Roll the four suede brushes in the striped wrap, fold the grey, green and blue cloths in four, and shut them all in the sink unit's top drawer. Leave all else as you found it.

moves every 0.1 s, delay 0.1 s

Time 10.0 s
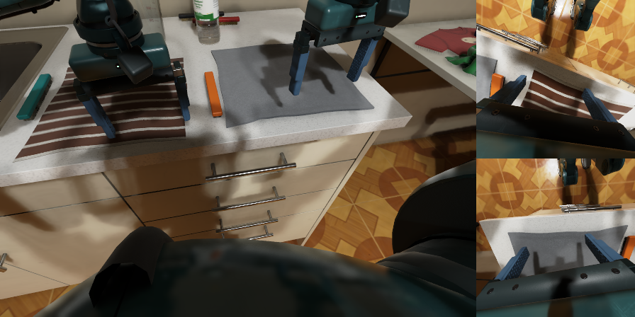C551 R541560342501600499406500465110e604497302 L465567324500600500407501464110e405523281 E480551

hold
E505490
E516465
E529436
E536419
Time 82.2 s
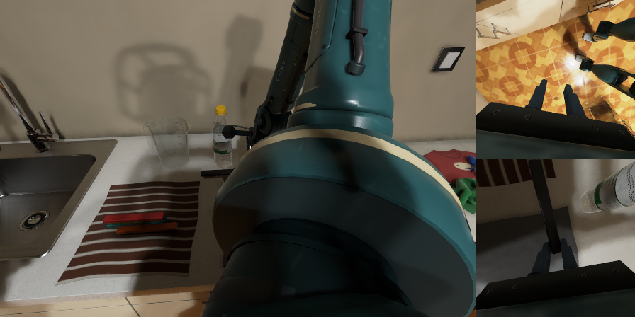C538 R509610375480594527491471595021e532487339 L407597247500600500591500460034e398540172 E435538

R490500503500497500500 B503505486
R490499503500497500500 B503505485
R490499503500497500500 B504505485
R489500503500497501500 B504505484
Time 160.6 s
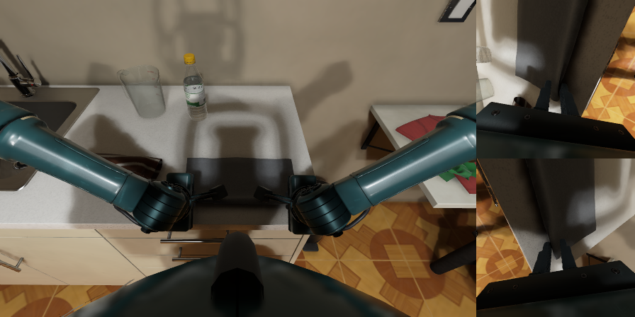C548 R534623327500582557500443582020e596536308 L473623329501582557499557418019e411537307 E500548

hold
R500498496 L500497496
R500495491 L500495492
R500492488 L500492489
R500491488e498495500 L500491487
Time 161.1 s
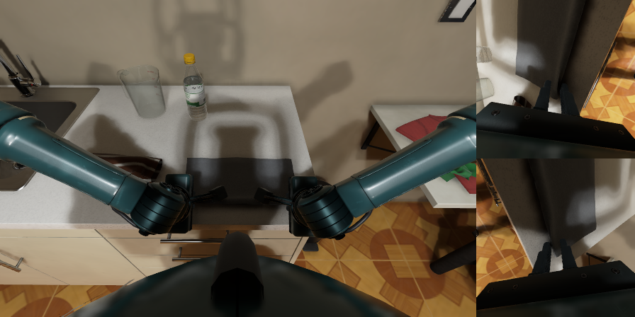C548 R534621324500582557500443582020e596536308 L473621326501582557499557418019e410537307 E500548

R500491489e497494501 L500491488e502492500
R500491490 L500491491e502494500
R501490494500501500500 L500490495500499500500e499495499
R503490498499502501500 L500490499499498499500e498494498
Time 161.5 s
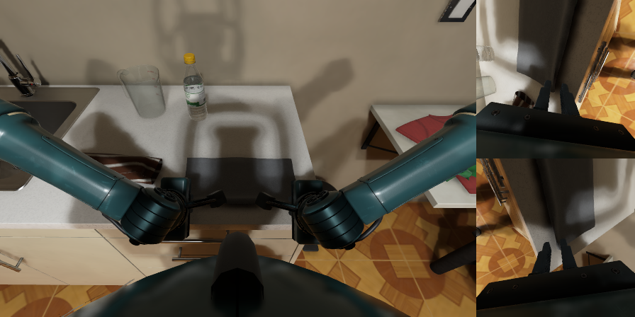C548 R534616319500582557501443582020e596533308 L473616322501582557500557418019e410534307 E500548

R507490501497503502500 L501489503498495497500e498491498
R512491501496505503500 L503489505497492496500e496494498
R516491501495507504500e527497482 L504488507495490494500e494494496
R518490502493508505500e533502476 L504488507495489493500e495494496
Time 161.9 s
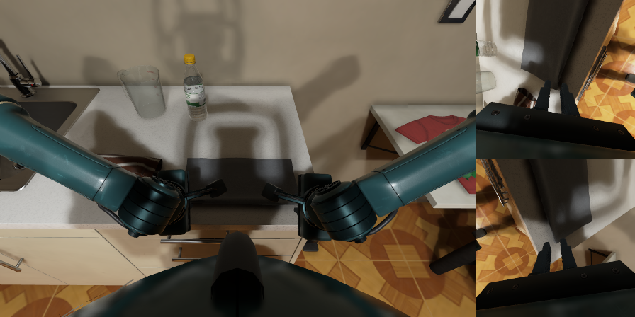C548 R538613320500585553508447584020e605530302 L474612323500584554510554416019e409531306 E500548

R520490503493509505500e531499474 L505489508495487492500e495495498
R522491503493509505500 L505490509494486492500
R521491502493510505500 L505492510494485492500
R519492502494510505500 L506494509495485492500
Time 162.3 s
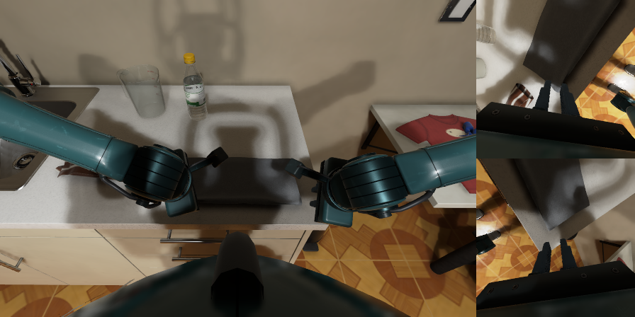C548 R547608321500590543523458588020e617529291 L476607327500588547534544417019e407530305 E500548

R517493502494509505500 L506497507496486493500
R516493502495509504503 L507499507496487494503
R515493502496509503500 L509500507497487495500
R514494502495510503504 L510501507497486495500
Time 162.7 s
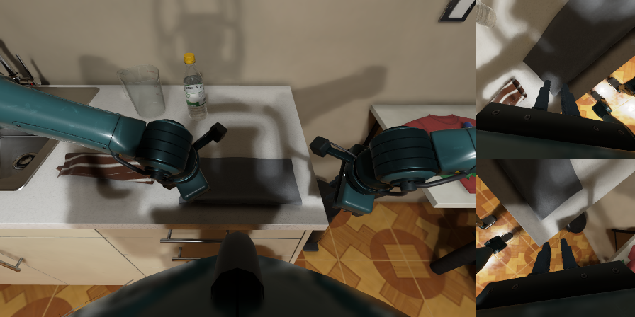C548 R555605322500593536539467586023e624528282 L479606330500591541555534424022e409532306 E500548

R515495501495510503500 L511502508497485495500
R515495501495510502505 L512502508497485494505
R515494502495511502500 L513502508496484494500e512503506
R514494502495512503505 L514502508496484495503
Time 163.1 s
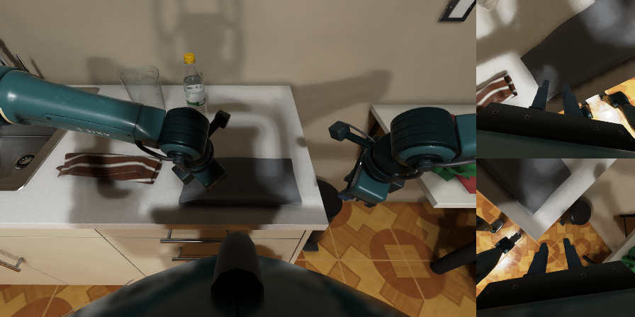C548 R562602322501596528553476581032e627528277 L484606334499593536574525438027e414534309 E500548

R515495502496512503500e506498489 L515503508497484495500
R515495501496511502506 L516503508497484495504
R513495501495511502500 L516502508497484495500
R513495501495511502506 L516503507497484495504
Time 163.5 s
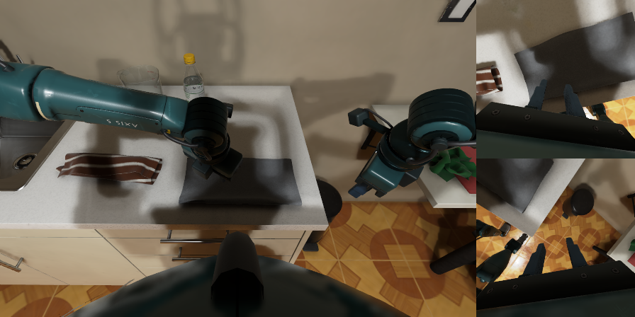C548 R569600323502598520569485570043e630528273 L492608338498596530591514460034e422537312 E500548

R512496502496510502500 L516503507497485495500
R512496502496510502505 L515503507497485495503
R511496501496509502500 L514502506497486496500
R510496501497509502504 L513502506498488496503
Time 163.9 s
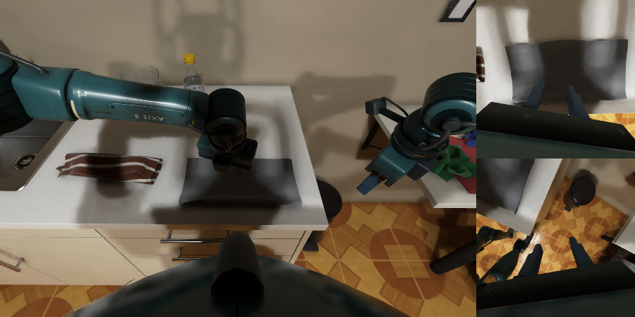C548 R573598324501599514579490561054e631529270 L498609341498597525598507479041e428540314 E500548

R509497501497508502500 L512502505498489496500
R508497500497507501500 L510502505498490497500
R506498500498505501500 L508502504499492498500
R505498501499504501500 L506501503499494498500
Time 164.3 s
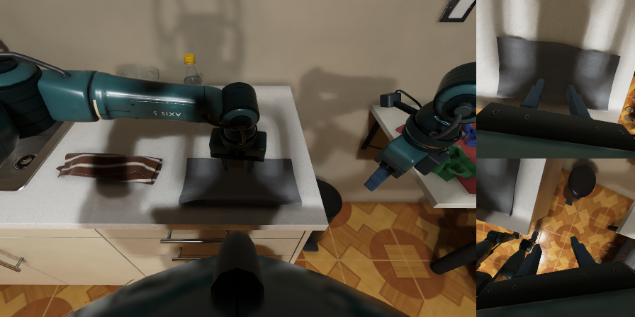C548 R577597324500600510585495552058e632530268 L503610343499598522600502495044e432543315 E500548

L504500502
R500500500499501500503
hold
R500500500
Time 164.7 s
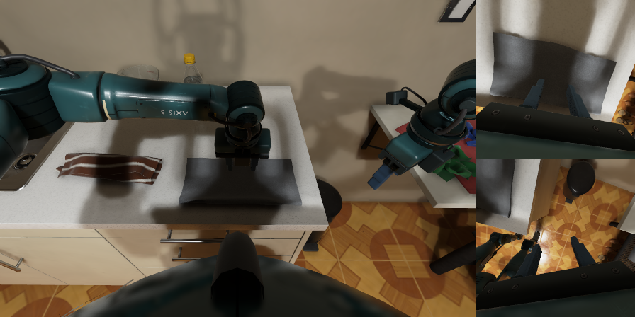C548 R578597324500600508587496549061e632530268 L504610344500598521600500499044e433543315 E500548

hold
hold
L499506501
L499512502
L499517503
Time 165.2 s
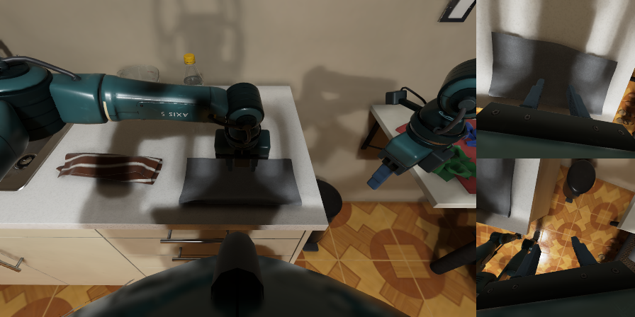C548 R578597324500600508587496549061e632530268 L504613344500598521600500499044e433544315 E500548

L499519504
L499518503
L499516503
L500512501
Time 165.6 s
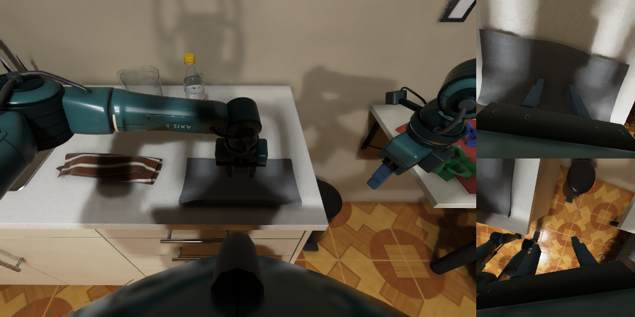C548 R578597324500600508587496549061e632530268 L503621346500598521600501499044e434549314 E500548

L500508500
L500506500
L500505500
L500505500
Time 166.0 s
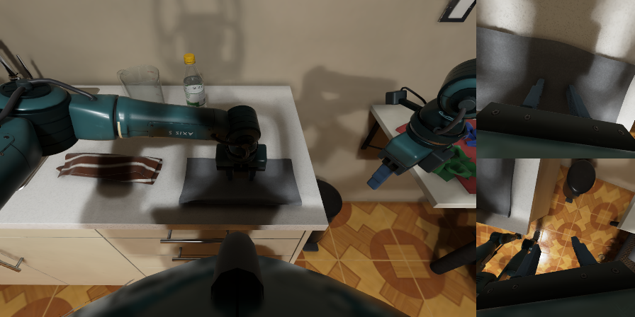C548 R578597324500600508587496549061e632530268 L503624346500598521600501499044e435550314 E500548

L500504500
L500503500
L500503500
L500503500
hold
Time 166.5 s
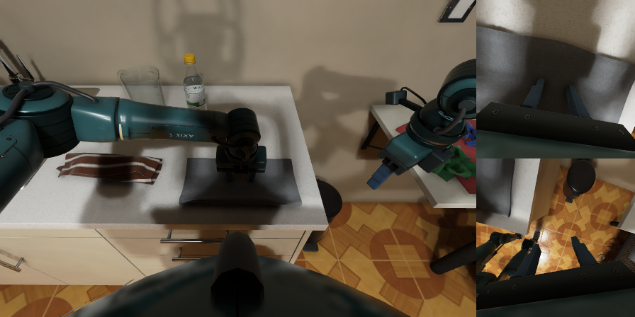C548 R578597324500600508587496549061e632530268 L504625346500598521600500499044e435551314 E500548

hold
L500503500500500500493
hold
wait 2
L499503500499500500495
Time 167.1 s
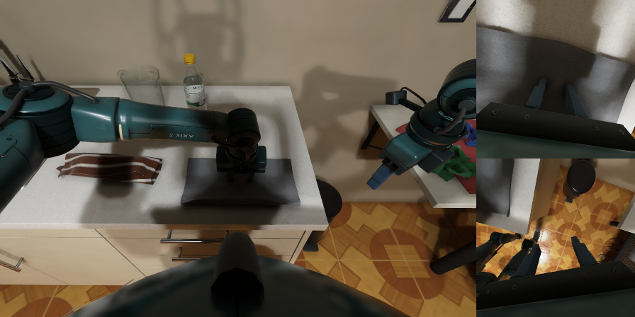C548 R578597324500600508587496549061e632530268 L504625346500598521600500499037e435551314 E500548

hold
hold
hold
L499503500500500500493
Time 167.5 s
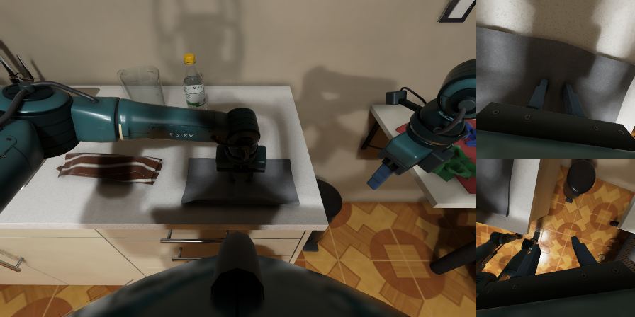C548 R578597324500600508587496549061e632530268 L504625346500598521600500499033e435551314 E500548

hold
hold
hold
L500503500500500500495
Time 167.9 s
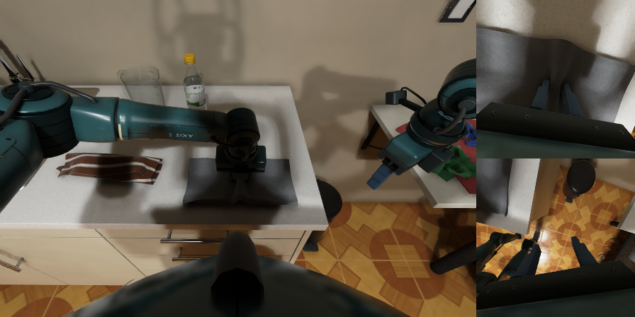C548 R578597324500600508587496549061e632530268 L503625346500598521600500499022e434551314 E500548

hold
hold
hold
L500503499499500500493
hold
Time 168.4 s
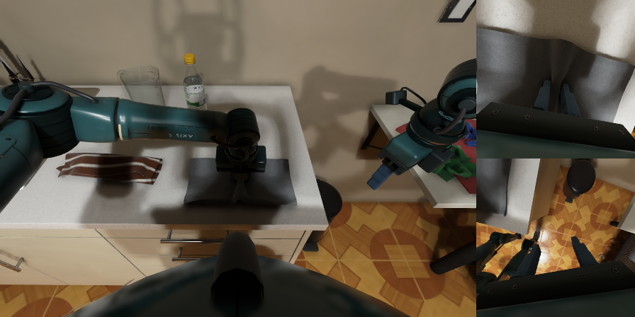C548 R578597324500600508587496549061e632530268 L504625346500598521600500499015e434551314 E500548

hold
hold
L499503500500499500494
hold
L499503499500500500494
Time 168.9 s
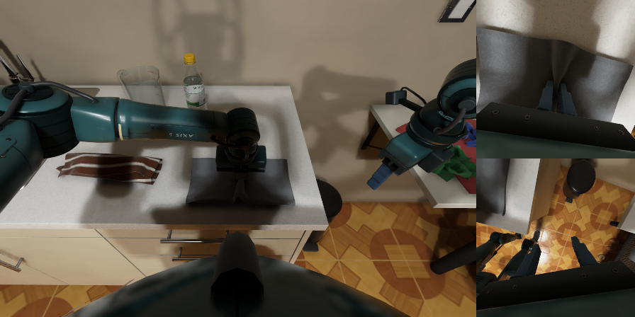C548 R578597324500600508587496549061e632530268 L503625346500598521600500500011e434551314 E500548

hold
hold
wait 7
L500498500
L500492500
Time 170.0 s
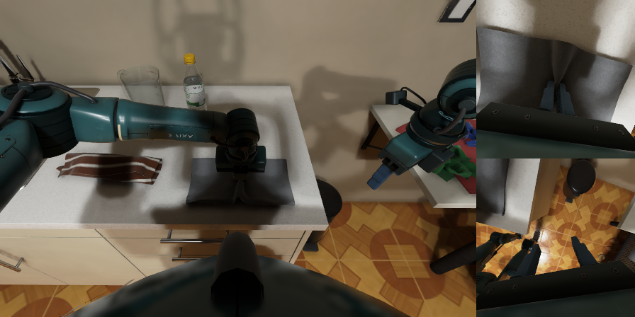C548 R578597324500600508587496549061e632530268 L503625346500598521600500500008e434551314 E500548

L500485500
L499481500
L499478500
L501477500e498483501
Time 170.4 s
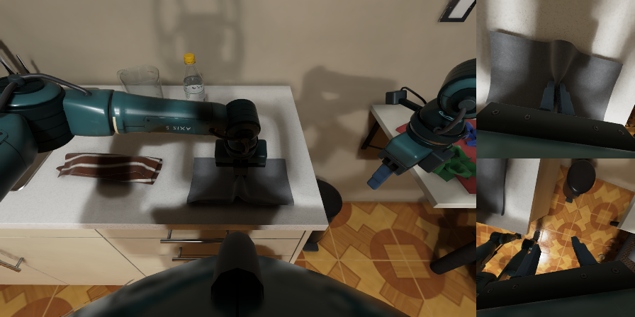C548 R578597324500600508587496549061e632530268 L503616346500598521600500500008e433547314 E500548

L501476500e500485501
L500476500e499486501
Re500499500 L499477500e498487500
L499477500
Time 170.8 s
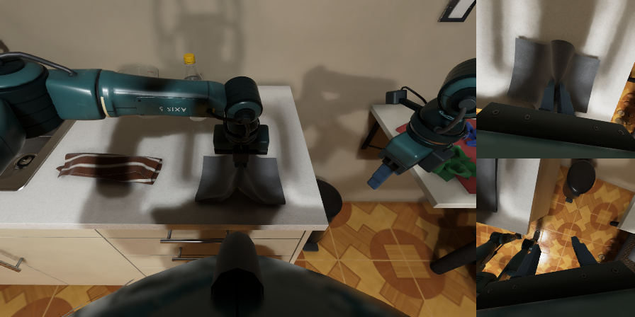C548 R578596324500600508587496549061e632529268 L503606346500598521600500499008e432539315 E500548

L496476502
L492476505
L489474507
L487473507
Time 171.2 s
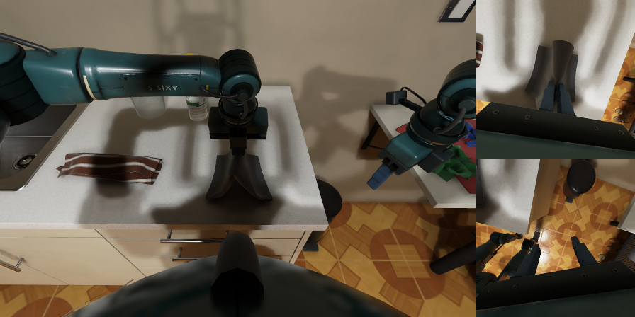C548 R578597324500600508587496549061e632529268 L501596347500598521600500499008e429535314 E500548

L487475507
L487478508
L489482507
L491486505
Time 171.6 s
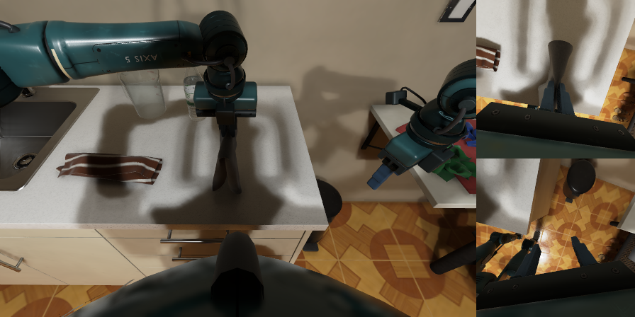C548 R578597324500600508587496549061e632529268 L495586350500598521600500499008e425530312 E500548

L495493503
hold
hold
hold
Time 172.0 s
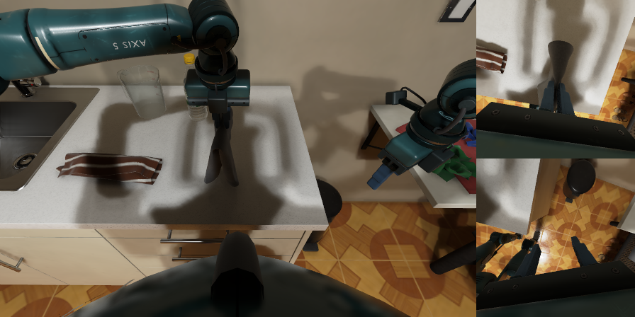C548 R578597324500600508587496549061e632529268 L493583351500598521600500499008e424529312 E500548

hold
hold
hold
hold
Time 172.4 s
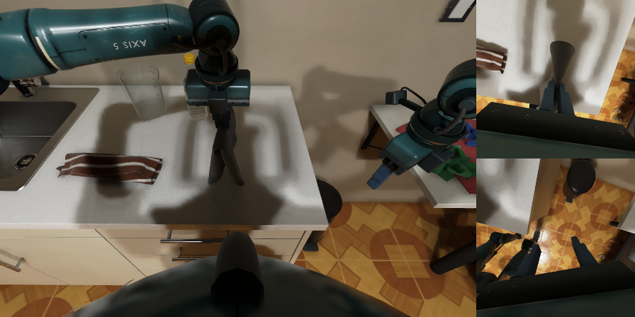C548 R578597324500600508587496549061e632529268 L493583351500598521600500499008e424529312 E500548

hold
hold
hold
L496500507
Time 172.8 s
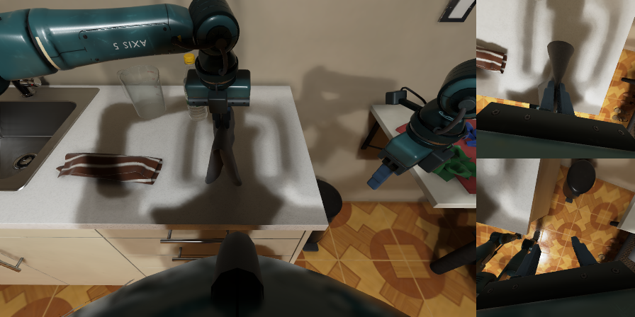C548 R578597324500600508587496549061e632529268 L493583351500598521600500499008e424529312 E500548

L492500515
L489500522
L488500526
L486500529
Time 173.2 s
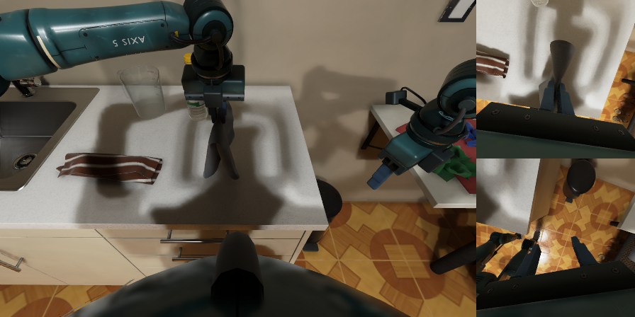C548 R578597324500600508587496549061e632529268 L489583360500598521600500500008e424530312 E500548

L485500529
L484499528
L483499527
L483500523
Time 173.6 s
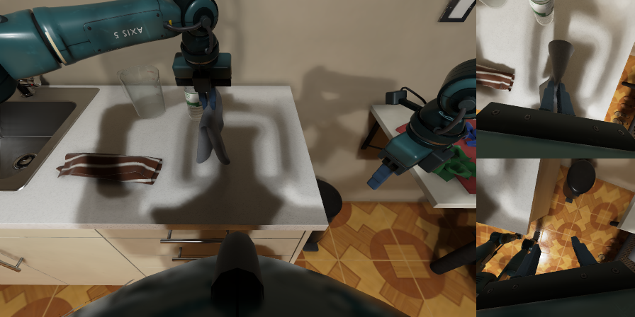C548 R578597324500600508587496549061e632529268 L481583373500598521600500499008e425531312 E500548

L483500518
L483501513
L483503510500500499500
L481507508500500498500
